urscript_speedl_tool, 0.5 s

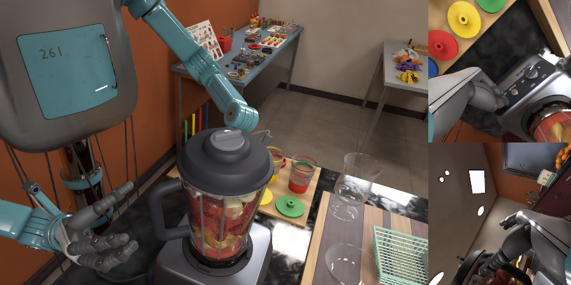R -114 333 300, 83 -51 22, 21 -8 -97, 96, tips 15 -12 123, 21 106 124, 4 106 125. L 42 521 511, -37 31 -88, -12 -95 -28, 0, tips 17 -38 125, 18 -46 124, 6 -44 67. Base. Camera 651, 3 56 83, 100 -5 0

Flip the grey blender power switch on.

speedl(in_tool([0.000, 0.000, 0.000, 0.00, 0.00, 0.00]), a=5) # right
rq_move(0) # right
set_thumb([0.000, 0.000, 0.000]) # right
set_index([0.000, 0.000, 0.000]) # right
set_middle([0.000, 0.000, 0.000]) # right
speedl(in_tool([0.012, 0.004, -0.035, 0.00, 0.00, 0.00]), a=5) # left
rq_move(255) # left
set_thumb([-0.007, 0.042, 0.026]) # left
set_index([-0.009, -0.046, 0.035]) # left
set_middle([0.000, -0.002, -0.001]) # left
set_base([0.000, 0.000, 0.000])
